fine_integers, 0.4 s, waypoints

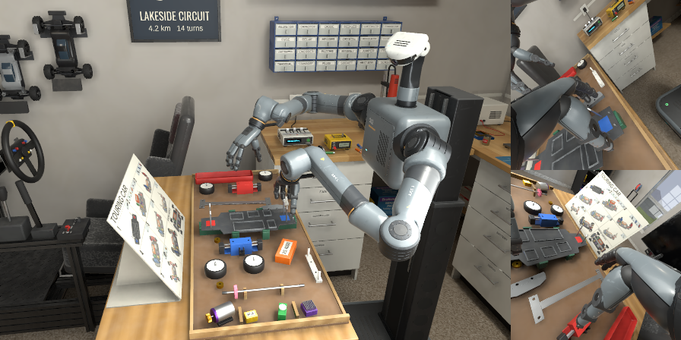R 563 -145 172, -1 0 -100, 85 53 -1, 96, tips 17 -13 122, 29 106 123, 6 107 125, -18 107 121. L 433 51 101, 0 0 -100, -4 100 0, 88, tips 17 6 124, 28 -99 125, 6 -99 125, -17 -99 121. Base. Camera 670 1166 737, -10 -91 -41, -99 10 1
56256,-14458,17201,-15134,-27450,86,9600,1690,-1278,12191,2906,10603,12347,560,10708,12458,-1798,10692,12104,43350,5122,10145,567,-31388,54,8820,1696,564,12354,2835,-9885,12478,560,-9926,12453,-1727,-9906,12103,0,0,0

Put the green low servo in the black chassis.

56247,-14448,17208,-15134,-27452,85,9600,1682,-1267,12195,2905,10594,12350,560,10697,12462,-1797,10676,12109,43415,5146,4119,701,-31402,59,8825,1703,585,12349,2826,-9889,12476,560,-9832,12454,-1768,-9859,12108,-1,1,-5
